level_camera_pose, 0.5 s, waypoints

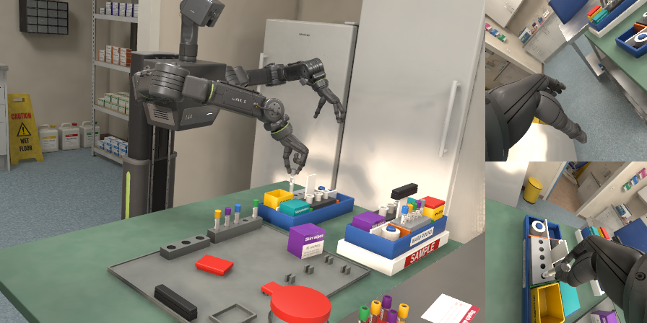R 190 411 1442, -1 100 -1, 100 1 9, 5, tips 14 26 104, 14 50 105, 6 38 53, -9 36 47, -18 35 43. L 352 323 1892, 0 100 0, -82 0 57, 81, tips 13 10 103, 18 -89 104, 3 -90 105, -11 -90 102, -24 -88 86. Base. Camera 552, 2 27 96, 100 -9 0
R548603610499600499600501509005t500500500i500500500m500500500r500500500l500500500 L588581723500600500418500557081t500500500i500500500m500500500r500500500l500500500 B500500500

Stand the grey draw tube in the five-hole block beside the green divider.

R548610610498600498600502509000t501511497i501490496
